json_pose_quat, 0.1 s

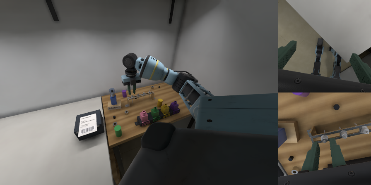R 502 -480 108, 0 0 -100, -57 -82 0, 22. L 442 134 272, 0 0 -100, 0 -100 0, 110. Head -57 34. Camera 184 -74 457, 45 -69 -57, -84 -54 0
{"right": {"position": [0.502, -0.480, 0.108], "rotation": [0.001, -0.954, 0.300, -0.001], "gripper": 0.022}, "left": {"position": [0.442, 0.134, 0.272], "rotation": [0.000, 1.000, 0.001, 0.000], "gripper": 0.110}, "head": [-1.000, 0.601]}

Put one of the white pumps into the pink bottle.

{"right": {"position": [0.501, -0.480, 0.093]}, "left": {"rotation": [0.000, 1.000, 0.002, 0.000]}, "head": [-0.999, 0.601]}
